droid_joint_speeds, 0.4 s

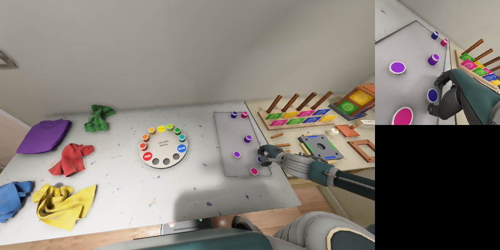R joints 76 100 -123 120 12 -32 85, 341 -425 31, 1 -1 -100, 96 -26 1, 47, tips 15 16 124, 23 78 126, 7 77 126, -10 40 66, -22 39 59. Torso joints 739. Base. Camera 125 -14 653, 61 -6 -79, -11 -99 0

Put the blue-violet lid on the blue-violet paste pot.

[0.01, -0.05, -0.07, -0.04, -0.11, 0.01, 0.13, 0.51, 0.000, 0.000, 0.000, 0.000, 0.000, 0.000, 0.000, 0.000, 0.000, 0.000, 0.000, 0.000, 0.000, 0.000, 0.000, 0.000, 0.000, 0.000, 0.000]
